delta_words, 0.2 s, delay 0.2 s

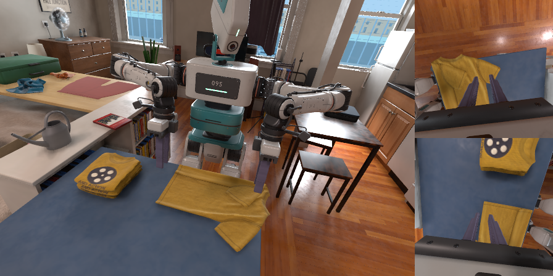R -119 448 568, -3 99 -13, 24 13 96, 26. L 203 447 483, -3 99 -13, -24 -13 -96, 32. Base. Camera 1442, 4 51 86, 100 -9 0

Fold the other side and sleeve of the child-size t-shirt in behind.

R left 1 down 41 near 3 tipaway 2 open 6 L left 17 down 41 near 24 tipaway 3 B500500500
